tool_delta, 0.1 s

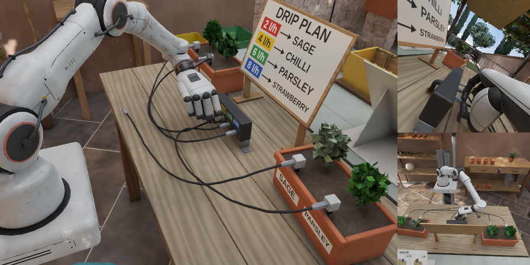R 43 644 923, 23 93 -30, 35 -37 -86, 0, tips 25 56 154, 29 74 157, 9 61 92, -14 58 82, -30 58 74. Base. Camera 683, 0 59 81, 100 0 0

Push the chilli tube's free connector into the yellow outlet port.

R509501500500500499500t503520489i502480488m500502498r499501497l500501498
